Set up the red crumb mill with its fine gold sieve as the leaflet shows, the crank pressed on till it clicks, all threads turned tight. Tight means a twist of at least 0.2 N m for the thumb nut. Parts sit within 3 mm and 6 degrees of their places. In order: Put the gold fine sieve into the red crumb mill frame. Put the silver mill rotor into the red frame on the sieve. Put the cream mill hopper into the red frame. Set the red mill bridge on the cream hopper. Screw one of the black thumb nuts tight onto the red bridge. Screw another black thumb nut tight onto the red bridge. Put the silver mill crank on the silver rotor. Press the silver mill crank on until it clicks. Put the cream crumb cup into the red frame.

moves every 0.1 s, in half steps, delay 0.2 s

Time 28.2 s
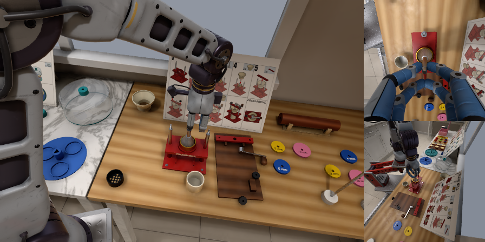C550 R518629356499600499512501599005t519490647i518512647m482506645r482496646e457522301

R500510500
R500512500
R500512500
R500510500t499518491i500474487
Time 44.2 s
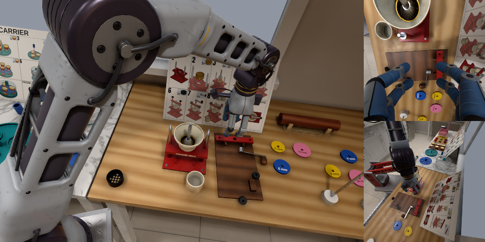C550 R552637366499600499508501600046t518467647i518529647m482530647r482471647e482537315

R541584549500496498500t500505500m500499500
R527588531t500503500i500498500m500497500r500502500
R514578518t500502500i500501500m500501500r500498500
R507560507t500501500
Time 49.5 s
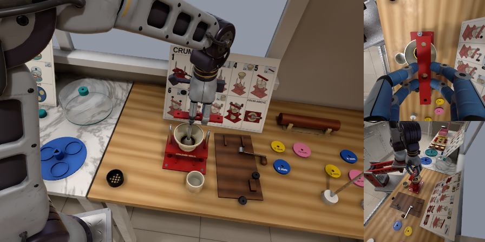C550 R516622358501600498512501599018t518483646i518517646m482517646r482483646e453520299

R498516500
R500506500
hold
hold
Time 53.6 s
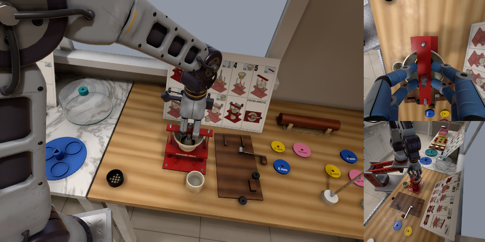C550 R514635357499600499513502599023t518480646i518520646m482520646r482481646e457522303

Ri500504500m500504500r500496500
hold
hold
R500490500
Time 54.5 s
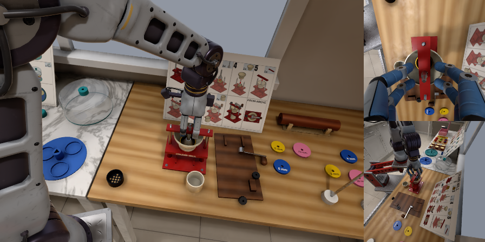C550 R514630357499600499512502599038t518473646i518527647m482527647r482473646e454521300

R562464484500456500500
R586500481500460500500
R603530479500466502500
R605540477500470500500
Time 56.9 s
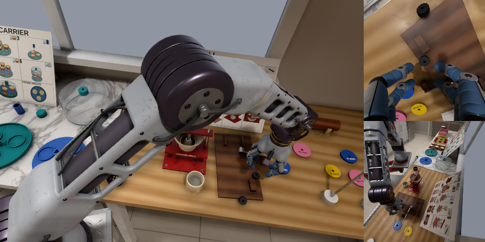C550 R578664343500600499418500558038t518473646i518527646m482527647r482474646e504552311

R500538502t500501500i500499500m500499500r500501500
R500536500t500504499i500495499m500495499r500505499
R500526500t500497501i500506502m500506502r500494502
R500514500t500498501
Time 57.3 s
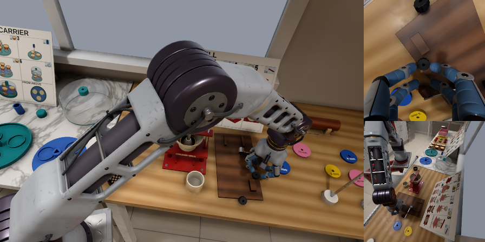C550 R578671343499600499419500558026t518478645i518520645m482520645r482480645e506555312

R500506500
Rr500498501
hold
hold
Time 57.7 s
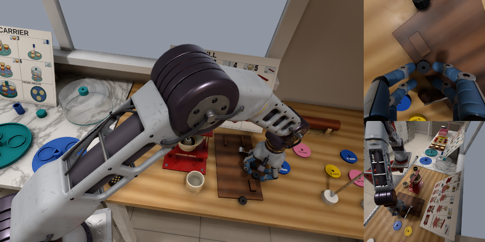C550 R578673343499600499419500558031t518476646i518523646m482524646r482477646e507556312

Rt500503500i500497500m500497500r500503500
Rt500505500i500496500m500496500r500505500
Ri500496500m500496500r500505500
Rt500504500i500496500m500496500r500505500
Rt500502500i500496500m500496500r500505500
Rt500499500i500501500m500496500
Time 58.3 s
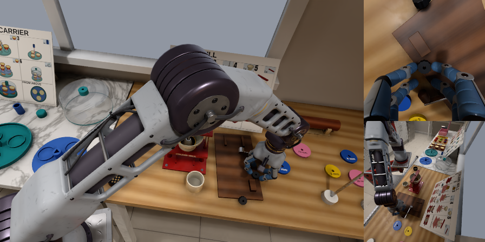C550 R578673343499600499419500558024t518480647i518521647m482520646r482481647e507556312

Rt500507498i500490497m500492497r500509497
Rt500514495i500481492m500483493r500517492
Rt500519492i500474488m500478489r500523488
Rm500484492r500516491
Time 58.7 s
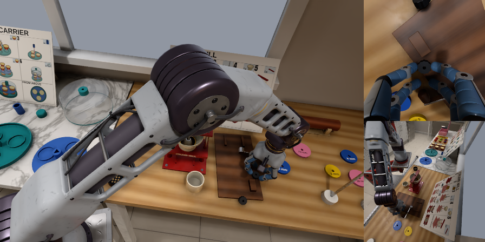C550 R578673343499600499419500558022t518481647i518519646m482514645r482488645e507556312

Rt500519492i500473489m500486494r500513494
Rm500487494
hold
hold
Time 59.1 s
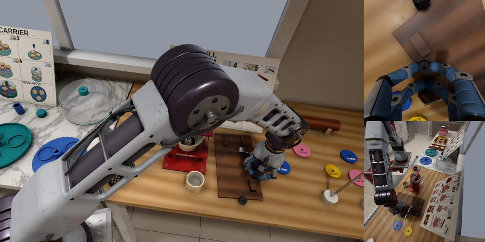C550 R578673343499600499419500558020t518482646i518519646m482506642r482495642e507556312

R500486500
R498468500
R489446505500492498500
R477434510500484498500
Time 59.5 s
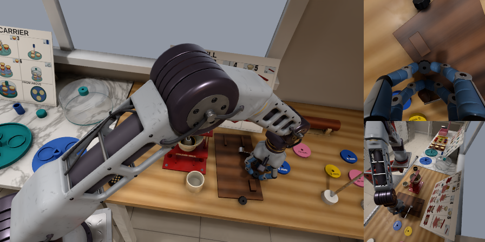C550 R578670343500600499419500558020t518482646i518519646m482506642r482495642e506555312

R456426518500482500500
R439426524500484502500
R428424531500486500500
R424426532500488500500
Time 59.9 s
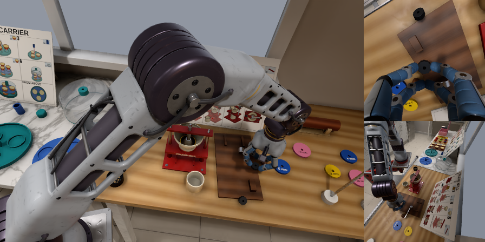C550 R570656347500600499413501549020t518482646i518519646m482506642r482495642e497545311

R422428532500486502500
R424428532500484502500
R424428532500484502500
R424428532500484500500
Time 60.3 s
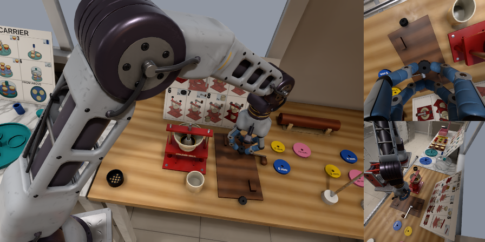C550 R555641353500600499408501540020t518483646i518519646m482506642r482495642e482535310

R422430532500484500500
R422434532500486502500
R428452531500484502500
R439472526500482502500
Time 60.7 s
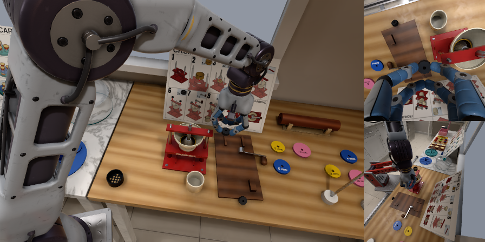C550 R539627359501600499405501530020t518483646i518519646m482506642r482495642e469527307

R460498516500484502500
R483514508500490502500
R496518502
R500508500502498500500
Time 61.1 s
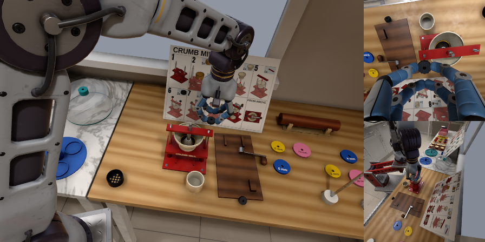C550 R530625363500600499402500520020t518483646i518519646m482506642r482495642e464525307

hold
R500498500500500500500
R500500500
hold
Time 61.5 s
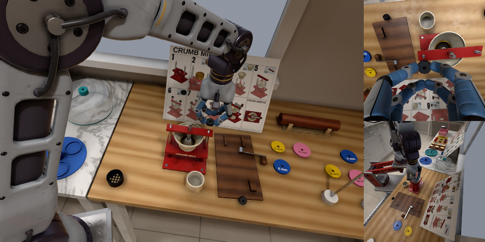C550 R530626363500600500402500519020t518483646i518519646m482506642r482495642e464525307

R500502498
R499502494
R499504492
R499506490
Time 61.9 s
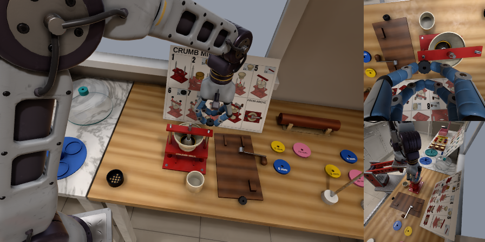C550 R530626363500600500402500519020t518483646i518519646m482506642r482495642e464525307

R499506490
R499506490
R499504492500496500500
R499504494500490500500
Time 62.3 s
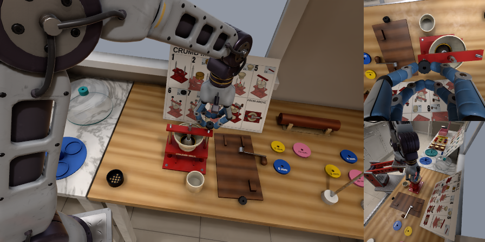C550 R530627360500600500402500519020t518483646i518519646m482506642r482495642e464525306

R496506498500480500500
R494508499500466500500
R492508499500454500500
R492506499500446500500
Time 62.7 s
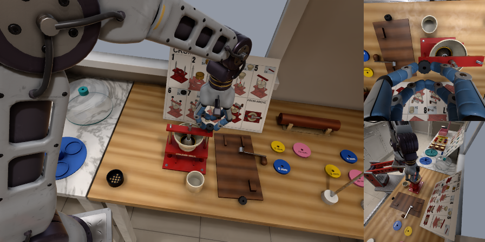C550 R529629360500600500400500505020t518483646i518519646m482506642r482495642e463525305

R492508501500444500500
R492508499498446500500
R492508497498454500500
R494506497500464500500
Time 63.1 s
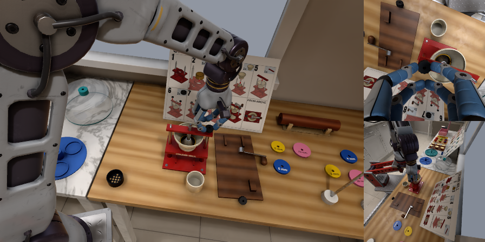C550 R528630359500600499405500468020t518483646i518519646m482506642r482495642e463525305

R496504500500476500500
R498502500
hold
hold
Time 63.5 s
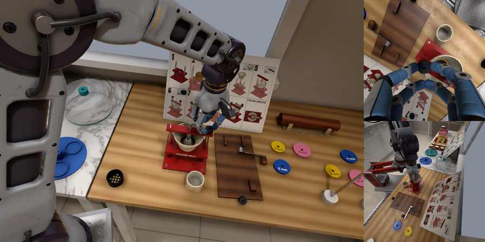C550 R527631359500600499413500451020t519482646i518518646m482506642r482495642e463524305

R500502502502508500500
R502502502502522500500
R506502503500558500500
R512504503500594500500
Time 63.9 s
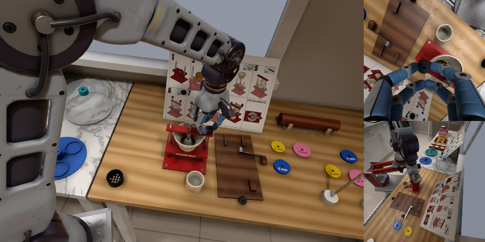C550 R527631359500600500410500457020t518482646i518518646m482506642r482495642e463524305

R516504502502616500500
R516502500502622500500
R517502496502622500500
R515504492500622500500
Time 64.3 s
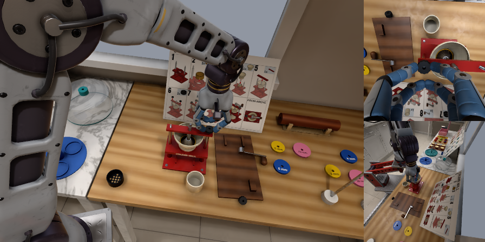C550 R530631359500600500404501526020t518482646i518518646m482506642r482495642e464525306

R513504487502622500500
R510504485502622500500
R506502485502622500500
R504504482500622500500
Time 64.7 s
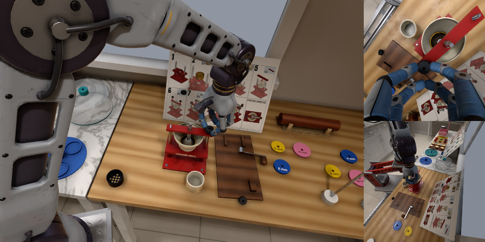C550 R533631357500600500455500589020t518482646i518518646m482506642r482495642e466525305

R500504482500622500500
R496504481500622500500
R492504483502622500500
R490504485502622500500
